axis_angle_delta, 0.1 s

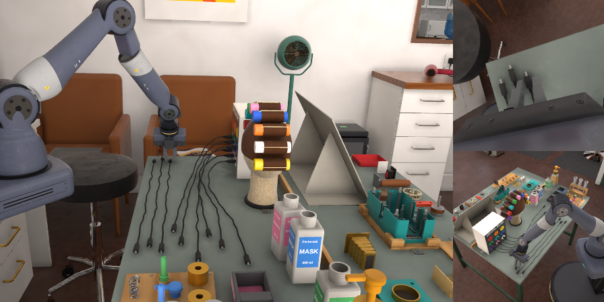R 601 -25 23, 29 26 -92, 66 -75 0, 19. Base. Camera -439 -1042 545, 76 56 -32, 60 -80 4

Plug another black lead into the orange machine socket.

position: -0.1 -0.1 -0.6; rotation: -0.14 -0.20 0.97 0.9
